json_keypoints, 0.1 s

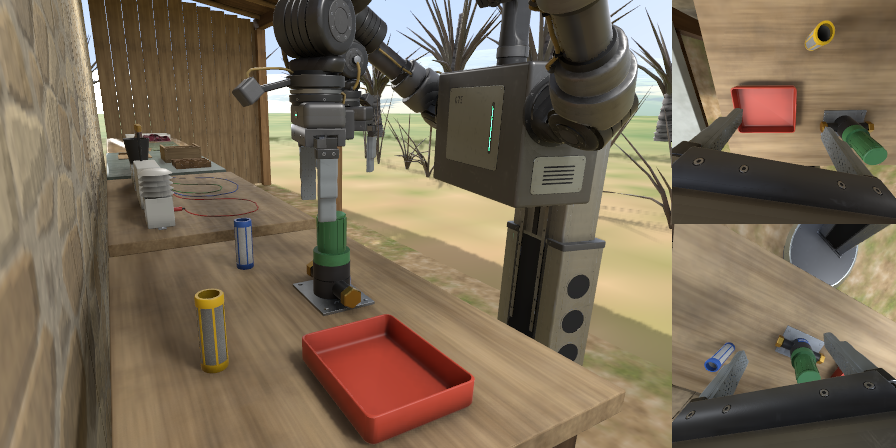R 419 -18 245, -1 -1 -100, -79 62 0, 106. L 552 346 252, 0 0 -100, 0 -100 0, 110. Base. Camera 657 880 373, -23 -94 -27, -97 24 0
{"right": {"points": [419.7, -17.2, 364.9, 468.5, -56.7, 244.8, 369.2, 20.9, 245.1]}, "left": {"points": [552.0, 346.0, 372.4, 552.0, 280.7, 252.6, 552.1, 410.7, 252.2]}, "base": [0.0, 0.0, 0.000]}

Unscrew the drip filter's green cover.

{"right": {"points": [433.8, 13.3, 352.8, 455.1, -44.1, 232.9, 412.3, 70.1, 232.7]}, "left": {"points": [551.8, 344.7, 372.4, 551.8, 279.7, 252.4, 551.7, 409.7, 252.4]}, "base": [0.1, 0.0, 0.000]}
